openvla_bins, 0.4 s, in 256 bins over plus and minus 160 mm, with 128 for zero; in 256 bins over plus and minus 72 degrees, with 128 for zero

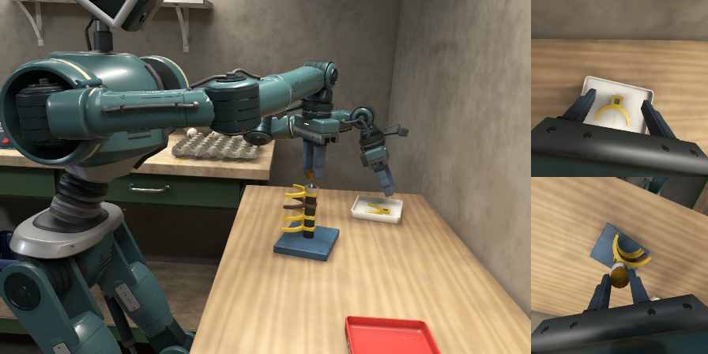R 105 -13 1055, -4 96 27, -47 -26 85, 30. L 343 28 1313, 37 92 12, -30 24 -92, 80. Base. Camera 441, 4 -96 -27

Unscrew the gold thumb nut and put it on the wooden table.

130 126 77 126 167 138 2 128 128 128 128 128 128 185 128 128 128
